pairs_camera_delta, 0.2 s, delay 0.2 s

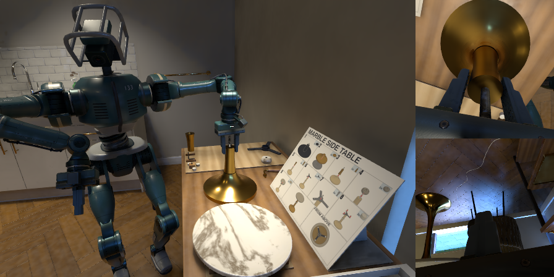R -393 221 698, 15 96 -25, 98 -10 18, 0. L 90 46 933, 4 94 34, -96 13 -25, 43. Base. Camera 559, -4 -94 -35

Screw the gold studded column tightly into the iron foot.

R: position x=+0 y=+0 z=+0 | L: position x=+0 y=+0 z=+0 rotation rx=+0.5 ry=+7.2 rz=+2.6 grip=+12 | base forward=+0 left=+0 turn_left=+0.0
